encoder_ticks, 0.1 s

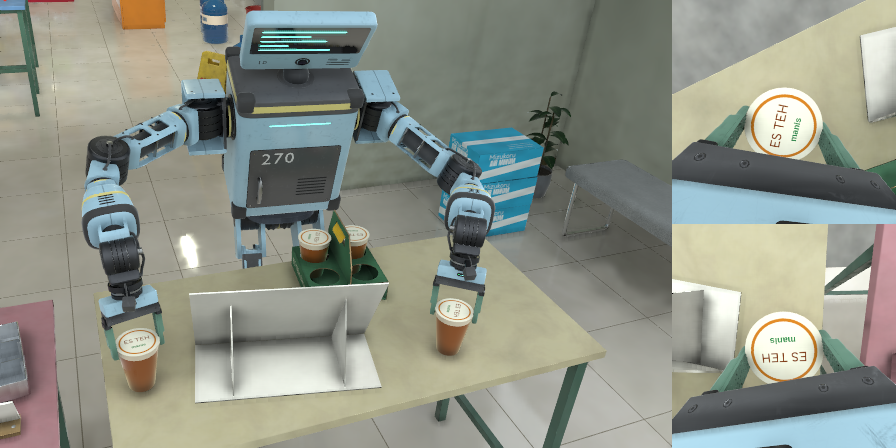R joints 109 53 -107 62 -79 60 -10, 619 -467 115, 24 8 -97, 29 -96 -1, 89. L joints 89 32 -66 63 -110 78 -6, 658 264 114, 22 -14 -97, -54 -84 0, 90. Torso joints 463. Base. Camera 1772 -427 1073, -82 28 -50, 29 96 6
3291,2647,831,2755,1151,2734,1937,89,3059,2414,1298,2768,799,2940,1980,90,463,0,0,2048

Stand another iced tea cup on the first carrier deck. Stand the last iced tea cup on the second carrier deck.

3339,2683,836,2828,1136,2777,1948,78,3079,2441,1308,2831,819,2979,1979,78,464,0,0,2048
